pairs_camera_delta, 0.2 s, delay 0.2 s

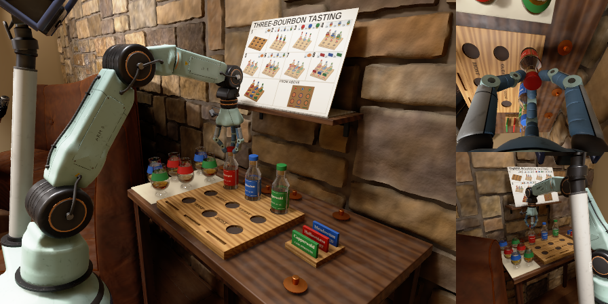R 10 -12 1116, 4 93 35, 97 -12 22, 24, tips 0 -20 146, 18 11 145, -17 10 146. Base. Camera 486, -1 -96 -29

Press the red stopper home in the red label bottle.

position x=+0 y=+5 z=+1 grip=-15 thumb thumb_x=+0 thumb_y=+14 thumb_z=-7 index index_x=-16 index_y=-10 index_z=-9 middle middle_x=+19 middle_y=-12 middle_z=-11
